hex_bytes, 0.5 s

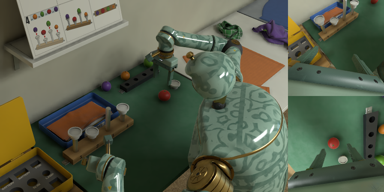R 158 1058 1528, 0 100 0, -75 1 67, 68. L -66 1039 977, -18 68 71, 97 26 -1, 110. Base. Camera 1172, 4 60 80, 100 -7 0

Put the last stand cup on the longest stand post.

3C28689C2800800800615800800800800800800000800800800
